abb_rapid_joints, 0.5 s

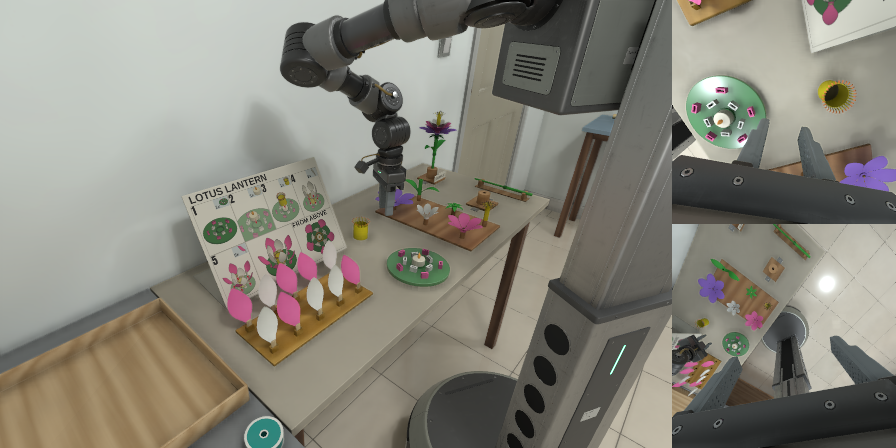R joints 138 27 -94 134 -71 43 -147, 342 -157 613, 0 0 -100, -20 -98 0, 110. L joints 68 42 -115 116 -59 -31 65, 347 280 138, 0 0 -100, 100 -5 0, 37. Torso joints 928. Base. Camera -531 703 623, 83 -26 -49, -30 -95 0
T_ROB_R: MoveAbsJ [138.1,27.5,-93.8,133.6,-71.2,43.1,-146.5], vmax, fine, tool0;
T_ROB_R: g_MoveTo 110.0;
T_ROB_L: MoveAbsJ [68.2,42.2,-114.8,115.7,-59.4,-30.8,65.5], vmax, fine, tool0;
T_ROB_L: g_MoveTo 37.0;
Set_torso [927.8];
Set_base [0.0,0.0,0.0];

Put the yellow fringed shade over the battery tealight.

T_ROB_L: MoveAbsJ [71.0,43.9,-111.3,104.6,-58.9,-21.5,76.3], vmax, fine, tool0;
Set_base [-0.1,0.0,0.0];
